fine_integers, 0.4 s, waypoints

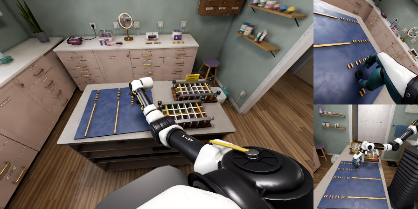R 674 -173 61, 2 0 -100, 96 28 2, 45, tips 15 17 124, 24 77 126, 6 77 125, -10 40 66, -22 39 60. Base. Head -26 48. Camera 65 -38 674, 60 -29 -75, -44 -90 0
67443,-17313,6115,18818,25000,211,4539,1485,1677,12439,2354,7705,12555,601,7728,12506,-1001,3989,6605,-2160,3891,5957,0,0,0,-4520,8378

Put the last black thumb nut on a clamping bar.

67463,-17112,2645,18785,24921,380,4548,1495,1656,12440,2353,7708,12552,600,7731,12502,-1002,3992,6618,-2097,3883,5947,-10,0,0,-4516,8378
